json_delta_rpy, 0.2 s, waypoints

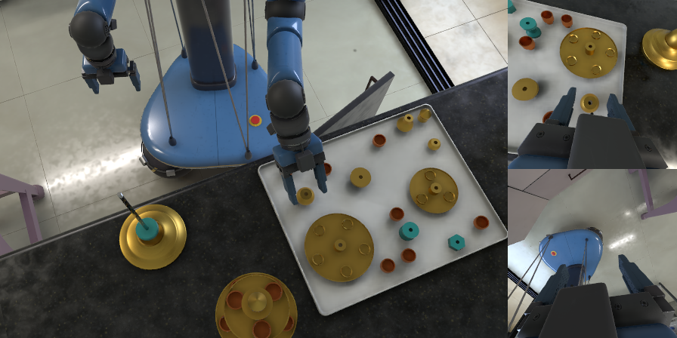R 240 -220 -1, 0 0 -100, 0 -100 0, 94. L 576 218 59, 61 20 -77, 32 -95 0, 60. Base. Camera 910 74 1062, -37 3 -93, 8 100 0

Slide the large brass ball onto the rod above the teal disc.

{"left": {"position": {"x": 0.1, "y": 0.0, "z": -15.3}}, "base": {"forward": 0.0, "left": 0.1, "turn_left": 0.0}}
